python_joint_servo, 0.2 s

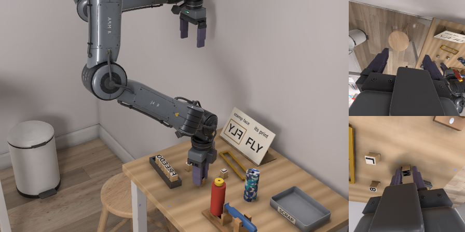R joints -17 8 9 76 -20 -59 75, 265 -341 829, -1 0 -100, -90 -44 1, 31. L joints 18 -7 -25 86 4 -106 22, 494 40 1121, 0 0 -100, 0 -100 0, 94. Torso joints 728. Base. Camera -494 -1311 1789, 48 71 -51, 83 -55 1
right.servo_j([-0.292, 0.145, 0.152, 1.328, -0.354, -1.034, 1.315])
right.gripper.move(0.031)
left.servo_j([0.315, -0.128, -0.428, 1.509, 0.065, -1.848, 0.382])
left.gripper.move(0.094)
torso.move(0.728)
base.move(0.000, 0.000, 0.000)

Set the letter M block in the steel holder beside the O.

right.servo_j([-0.290, 0.146, 0.149, 1.322, -0.351, -1.029, 1.313])
